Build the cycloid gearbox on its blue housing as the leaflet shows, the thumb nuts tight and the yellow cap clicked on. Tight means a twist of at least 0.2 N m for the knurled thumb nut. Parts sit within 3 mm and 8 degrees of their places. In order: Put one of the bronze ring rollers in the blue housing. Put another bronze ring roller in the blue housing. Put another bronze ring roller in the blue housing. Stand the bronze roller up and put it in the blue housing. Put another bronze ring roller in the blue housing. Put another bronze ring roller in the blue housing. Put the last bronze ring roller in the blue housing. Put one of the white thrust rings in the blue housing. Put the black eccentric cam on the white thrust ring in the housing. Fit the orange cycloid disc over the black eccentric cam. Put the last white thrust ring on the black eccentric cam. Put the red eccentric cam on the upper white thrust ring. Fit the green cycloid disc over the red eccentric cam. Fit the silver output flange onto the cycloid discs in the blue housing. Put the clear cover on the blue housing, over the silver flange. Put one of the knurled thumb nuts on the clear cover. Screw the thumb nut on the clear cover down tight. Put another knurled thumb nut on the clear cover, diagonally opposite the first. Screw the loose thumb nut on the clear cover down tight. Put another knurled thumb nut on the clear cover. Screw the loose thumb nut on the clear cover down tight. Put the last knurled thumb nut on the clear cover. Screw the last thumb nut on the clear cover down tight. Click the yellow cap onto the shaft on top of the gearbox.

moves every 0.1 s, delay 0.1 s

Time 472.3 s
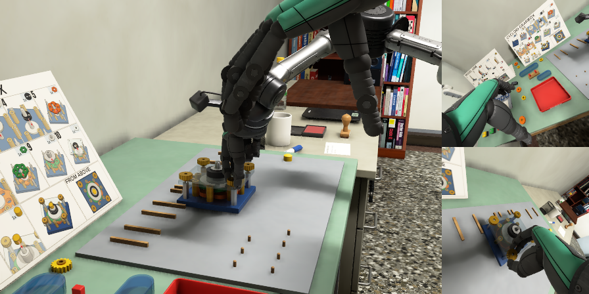C515 R508578479500600499487501599020t514528624i524563625m506561625r490541557l478541552e572510510 L518520358500600500598500479096t515512623i521394624m504394625r487393622l472396602e572522292

R500500501500553500500t501500500i500501500m501500500r500499501l500500501
R500499501500538500500t501499500m500501500
R500501501500515499500t501499500i500502500m500502500
R499500501500487500500t501499500i500503500m500503500
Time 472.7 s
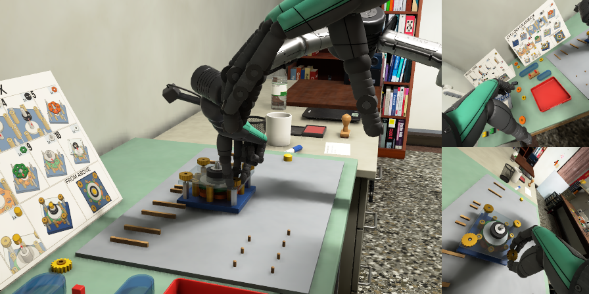C515 R508578479500600499554501584022t513526625i524564625m507562626r490541557l478541552e564510498 L518520358500600500598500479096t515512623i521394624m504394625r487393622l472396602e572522292

R500500500500463500500t501497500i500504500m500504500e511485512
R501499500500450500500
R501499500500447500500i500501500m500503500
R501500500500447500500t501500500m500503500r500500502l500500502e525494532
